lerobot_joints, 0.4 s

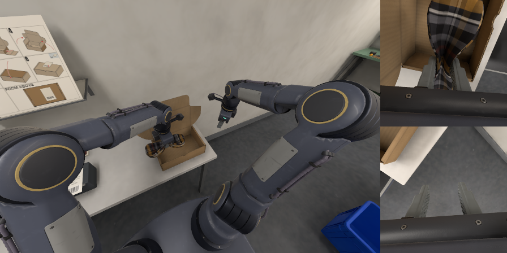R joints 56 7 37 103 -23 56 -56, 405 -396 162, 18 1 -98, 69 -71 12, 43. L joints -46 44 -3 86 -20 61 -31, 428 -93 134, 12 1 -99, -99 -8 -12, 22. Torso joints 412. Base. Camera 43 -37 665, 60 -30 -74, -45 -90 0
{"right_j1.pos": 55.8, "right_j2.pos": 6.6, "right_j3.pos": 37.0, "right_j4.pos": 103.5, "right_j5.pos": -22.5, "right_j6.pos": 56.3, "right_j7.pos": -56.0, "right_grip.pos": 39, "left_j1.pos": -45.9, "left_j2.pos": 43.9, "left_j3.pos": -2.6, "left_j4.pos": 86.3, "left_j5.pos": -20.3, "left_j6.pos": 60.7, "left_j7.pos": -31.2, "left_grip.pos": 20, "t1.pos": 412.3, "forward.pos": 0.0, "left.pos": 0.0, "turn_left.pos": 0.0}

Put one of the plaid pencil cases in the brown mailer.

{"right_j1.pos": 55.8, "right_j2.pos": 6.6, "right_j3.pos": 37.0, "right_j4.pos": 103.5, "right_j5.pos": -22.5, "right_j6.pos": 56.3, "right_j7.pos": -56.0, "right_grip.pos": 39, "left_j1.pos": -49.9, "left_j2.pos": 52.9, "left_j3.pos": -2.2, "left_j4.pos": 75.0, "left_j5.pos": -19.6, "left_j6.pos": 63.6, "left_j7.pos": -32.9, "left_grip.pos": 20, "t1.pos": 412.4, "forward.pos": 0.1, "left.pos": 0.0, "turn_left.pos": 0.0}
